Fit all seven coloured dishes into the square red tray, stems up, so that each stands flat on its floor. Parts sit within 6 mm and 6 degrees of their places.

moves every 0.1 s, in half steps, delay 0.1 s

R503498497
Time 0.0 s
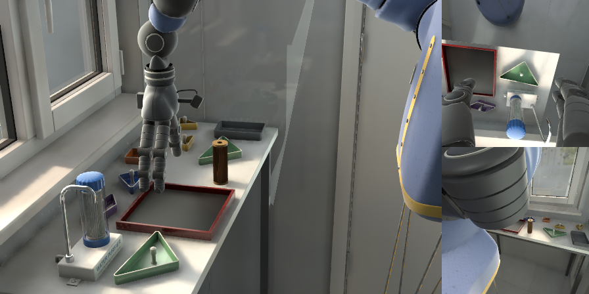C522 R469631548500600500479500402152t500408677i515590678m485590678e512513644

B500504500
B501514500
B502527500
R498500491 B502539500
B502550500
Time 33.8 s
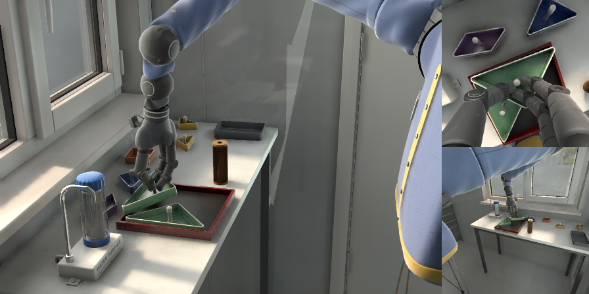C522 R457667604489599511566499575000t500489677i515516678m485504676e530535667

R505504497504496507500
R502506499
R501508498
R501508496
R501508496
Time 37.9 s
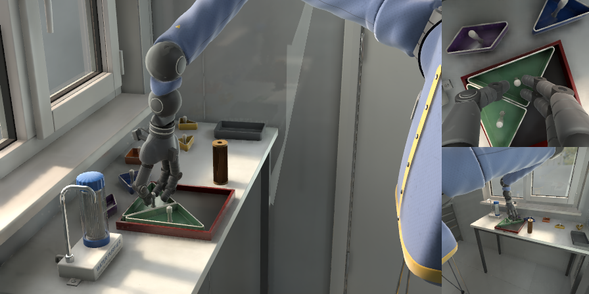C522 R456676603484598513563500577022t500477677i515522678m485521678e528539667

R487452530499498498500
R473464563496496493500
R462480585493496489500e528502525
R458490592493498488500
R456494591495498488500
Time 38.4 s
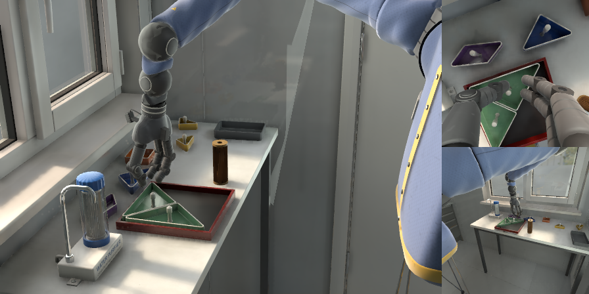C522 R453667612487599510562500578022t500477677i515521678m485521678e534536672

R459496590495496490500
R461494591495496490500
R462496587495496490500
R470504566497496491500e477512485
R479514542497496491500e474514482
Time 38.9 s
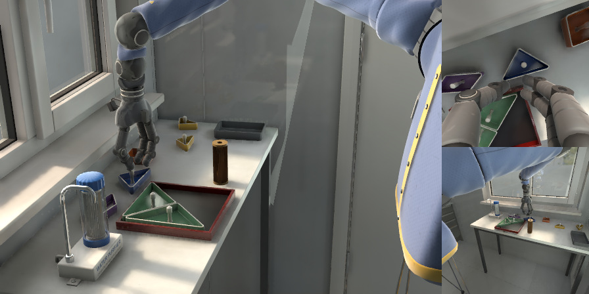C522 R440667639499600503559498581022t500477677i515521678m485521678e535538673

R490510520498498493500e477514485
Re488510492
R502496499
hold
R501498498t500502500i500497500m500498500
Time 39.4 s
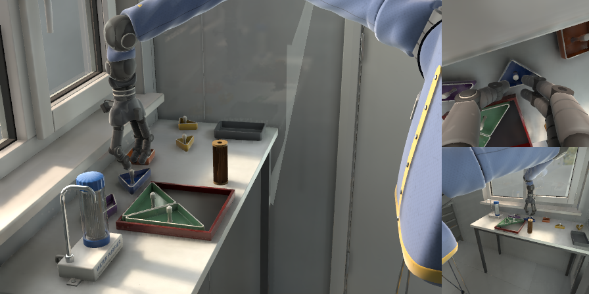C522 R438669645504600500558497582022t500477677i515521678m485521678e532540671

R501512498t500505500i500495500m500496500
R503528497i500495500e493532504
R503534497t500505500i500495500m500496500e493544508
R502530499t500505500i500495500m500496500e495544509
R502516499t500505500i500495500m500496500e496530505
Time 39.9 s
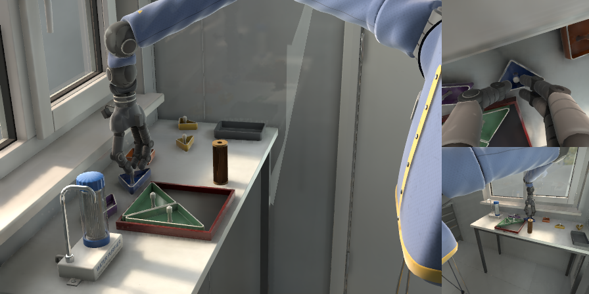C522 R438674645504600501558497582012t500482677i515517678m485518678e531544672

Rt500505500i500499500m500496500
Rt500499500i500501500m500496501
Rm500496500
Rm500495500
Rm500494500
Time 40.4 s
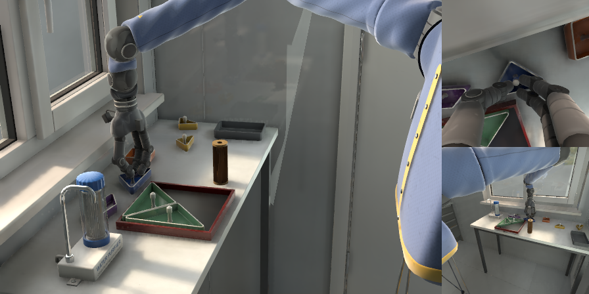C522 R438677645504600501558497582007t500484677i515516679m485512678e531547673

Rt500505499i500496499m500498499
Rt500509497i500493498m500497498
Rt500512496i500491497m500495497
Rt500509496i500491497m500496498
Ri500490496
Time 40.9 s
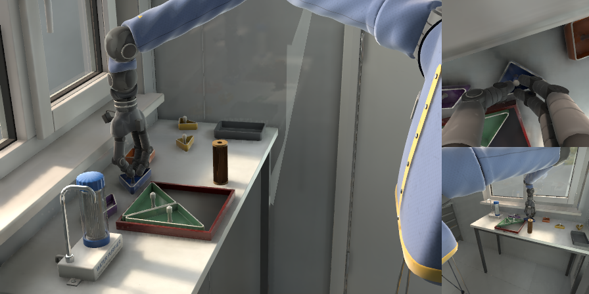C522 R438677645504600501558497582001t500487676i515515679m485507676e531547673

Rt500508497i500489496m500498499
hold
hold
hold
hold
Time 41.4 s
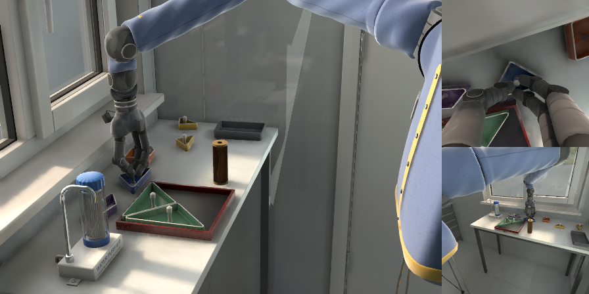C522 R438677645504600501558497582000t500488676i515515678m485504675e531547673

hold
R501468498
R503440497500502500500
R509428492500508500500
R516434488502518499500
R520452487502528499500
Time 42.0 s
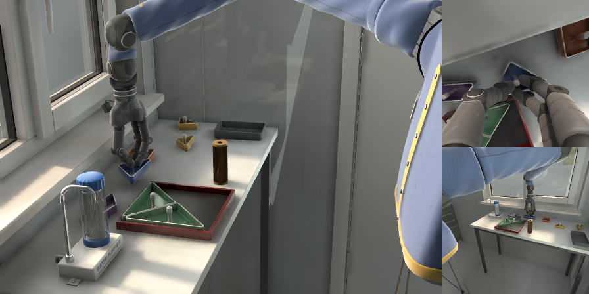C522 R439668645504600501560497580000t500488676i515515679m485504675e534543673

R524470484501534498500
R528486483501538498500
R527490481501538498500e507504506
R528492481501538498500
R529492479502538499500
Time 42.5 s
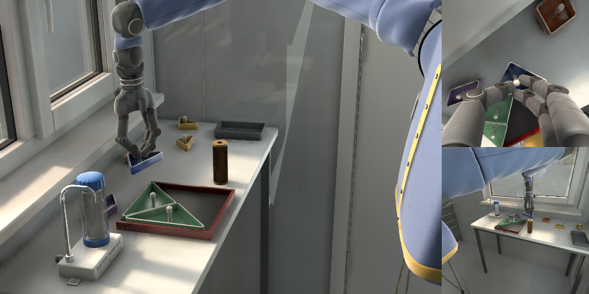C522 R444661642504600501579496561000t500488676i515515679m485504675e538541676

R530496482502538499500e507496504
R528498481501536498500e506484500
R528496481499536498500e508490502
R528496481501538498500
R530496482500538500500
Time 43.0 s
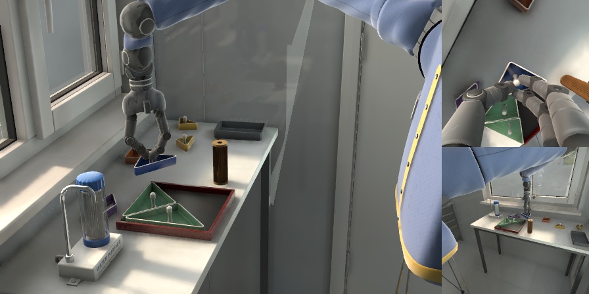C522 R451660637506600500595495531000t500488676i515515679m485504675e541539678

R530496482500538500500
R530496482498538499500
R528496481500536500500
R530496484501536498500
R530496484501536498500
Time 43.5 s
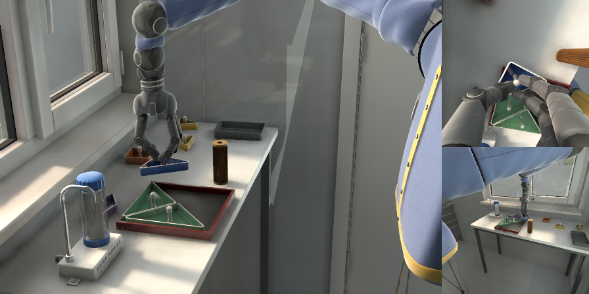C522 R459660633505600497600494496000t500488676i515515679m485504675e546542682

R528496483498538499500e517510513
R530498482498538499500
R530496484500538500500
R530496484500536500500e518496510
R530496484500536500500e517482505
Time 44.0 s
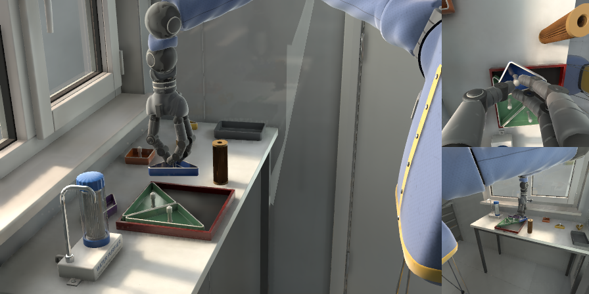C522 R467660628505600496591494459000t500488676i515515679m485504675e551544686

R530494484500538500500e519488508
R530496484500538500500e519504512
R532496484500538500500
R532498484499538498500
R530496484499536498500
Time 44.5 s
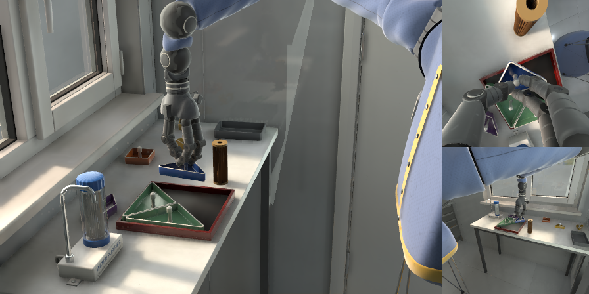C522 R474660625502600494572494431000t500488676i515515679m485504675e556542688

R530496484500536500500
R532496482500538500500
R532498484500538500500e521508513
R530500484500538500500e518506510
R530500484500536500500
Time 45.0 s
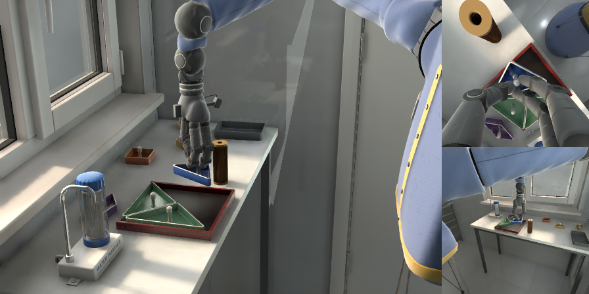C522 R482660621501600493544494410000t500488676i515515679m485504675e561545692

R532502484500536500500
R536510484500534500500
R537518482501528498500
R528530483499516498500
R518536489
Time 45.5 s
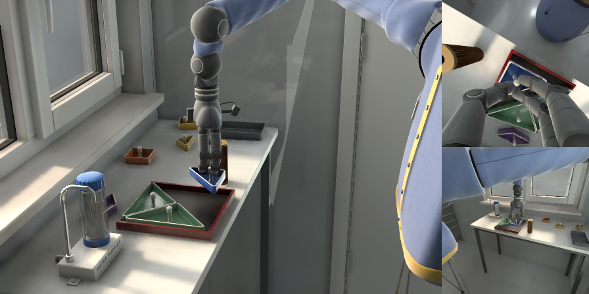C522 R491663617499600494514494401000t500488676i515515679m485504675e565548694

R510524495500500500500t500507497i500488495
hold
R501496498
Re502498501
hold
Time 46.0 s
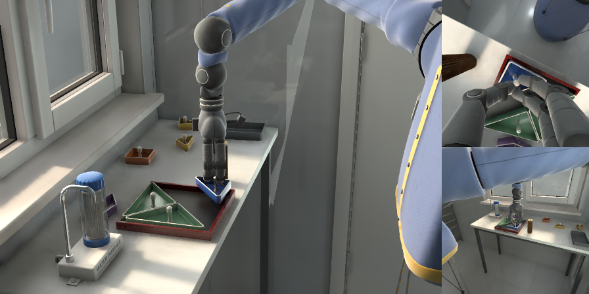C522 R493669616499600494512494401000t500488676i515515678m485504675e565551694

hold
hold
R499500498500494500500
R497504497498490499500
R497506497498492499500
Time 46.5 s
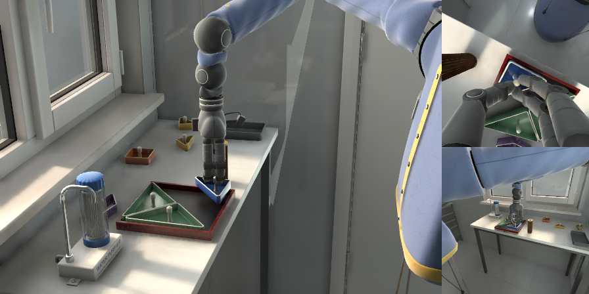C522 R493669616499600493514494401000t500488676i515515678m485504675e564550694

R499508498
R501508498
R502508499
R504506499499498502500
R505506497499496502500
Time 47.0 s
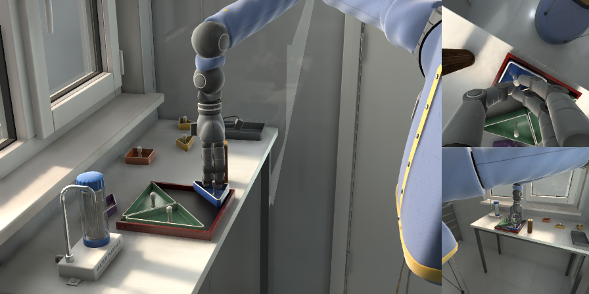C522 R492672616500600493517493402000t500488676i515515678m485504675e564552694

R505506497
R502506499500498500500
R502504499
R502502499
hold
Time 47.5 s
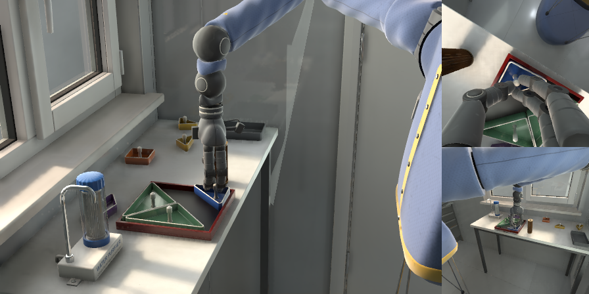C522 R493674616499600492519492402000t500488676i515515678m485504675e564553695

hold
hold
Rt500504498i500492497
R501496498501500498500t500501500i500499500m500499500
Rt500499500i500501500m500501500
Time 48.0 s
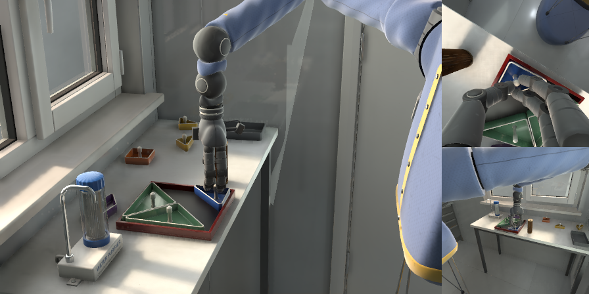C522 R493675616500600492519492402000t500488676i515515679m485504675e564553695

R501494498502500499500t500498500i500503500m500503500
Rt500496499i500503499m500505500
R501488498t500493500i500506499m500510501
R495466503t500492500i500507499m500513502e508482500
R485448514i500503500m500512502
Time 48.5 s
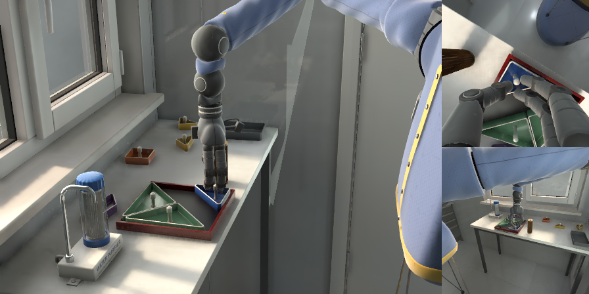C522 R493673616501600493519493402010t500482676i515520678m485510676e563553694

R465458542t500496500m500509502
R444480569502500501500
R437494588e504500501
R443496594e511498505
R458496600503502503500m500501500
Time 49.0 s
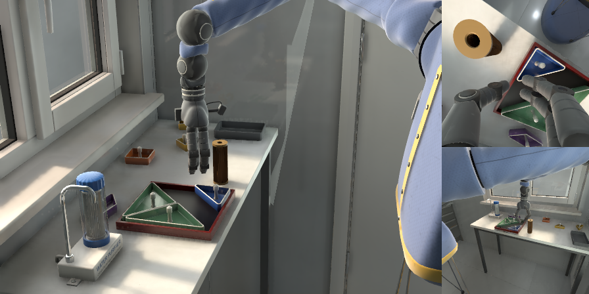C522 R480666632501600493519493402022t500477676i515522678m485521678e565549694

R471496604505502504500
R480496609
R482496609e526506512
R485496608503500503500e522502509
R485496608505500504500e517506507
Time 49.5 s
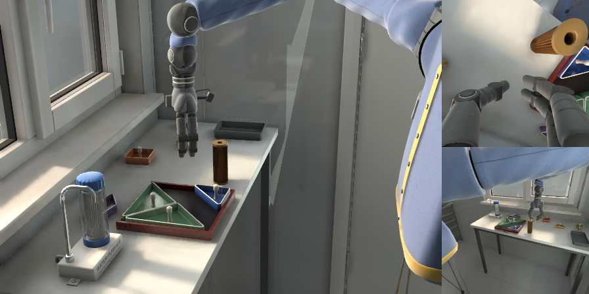C522 R473666661499600494519495402022t500477676i515522678m485521678e572550697

R487496609e511508505
R489498609e507508504
R489496609502502501500e500504500
R490496610e494504498
R491496608
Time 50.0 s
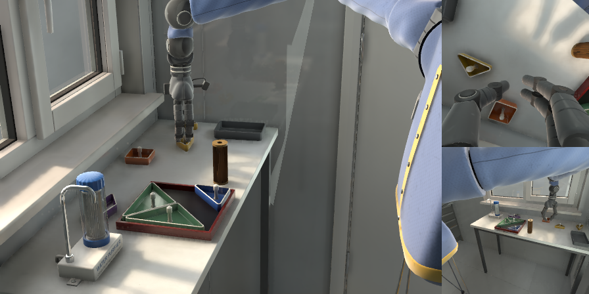C522 R469666690498600495518496402022t500477676i515522678m485521678e575551699

R491496608
R493496608
R492496610e470502489
R495496609
R493494608504502501500
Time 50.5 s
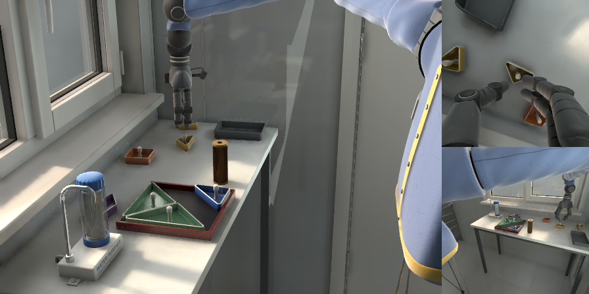C522 R467666720498600495518496402022t500477676i515522678m485521678e572552698

R497496610
R495496609
R495498607
R496500599
R497506574
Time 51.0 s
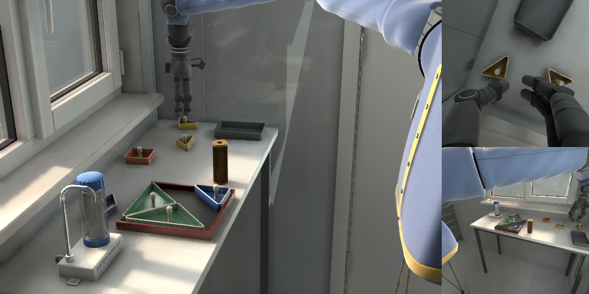C522 R466666750498600495517496402022t500477676i515522678m485521678e559555693

R497510545
R501508519
hold
hold
hold
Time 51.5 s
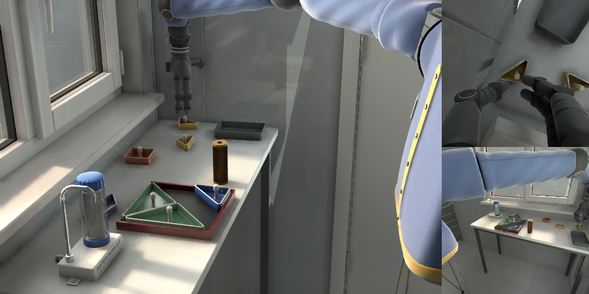C522 R465669759498600496517497402022t500477676i515522678m485521678e548561687

R504514493t500504500i500496500m500496500
R505532491i500495500
R507536492t500504500i500495500m500496500
R506526493t500504500i500495500m500496500
R504512495t500504500i500495500m500496500e482520490
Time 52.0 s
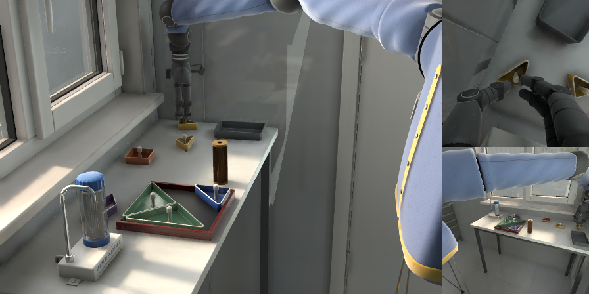C522 R466675758498600497517497402014t500481676i515517678m485518678e549563688

Rt500504500i500495500m500496500e480514490
Rt500504500i500494500m500495500
Rt500499500i500499499
Rt500499500i500500499m500495500
Rm500495500
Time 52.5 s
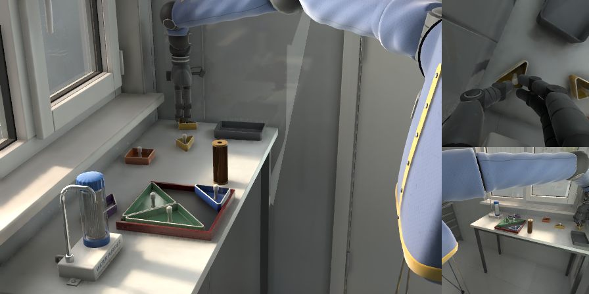C522 R466676758498600497517497402006t500484677i515514679m485512678e549564688

Rm500495500
Rt500504499i500497499m500499499
Rt500507497i500494498m500498498
Rt500510496i500492497m500497497
Ri500492497
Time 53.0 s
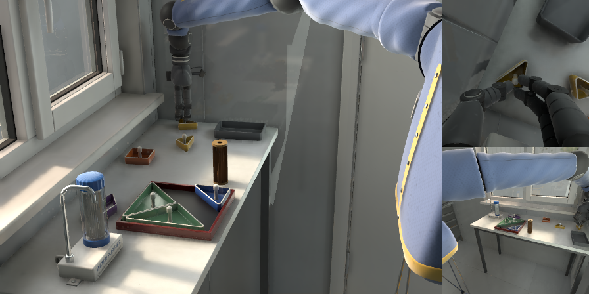C522 R466676758498600497517497402002t500485676i515514678m485507677e549564688

Ri500491497m500497499
hold
hold
R506496495
hold
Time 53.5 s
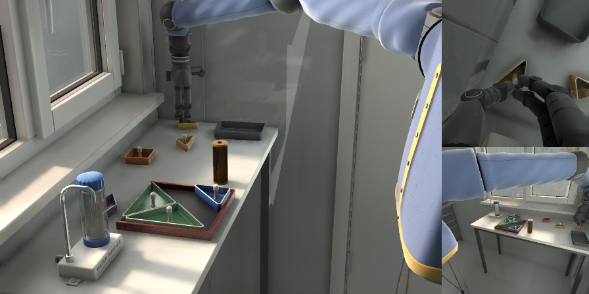C522 R466676758498600497517497402000t500487675i515513678m485504675e549564688

R506496495
hold
hold
hold
R503468497
R502440492
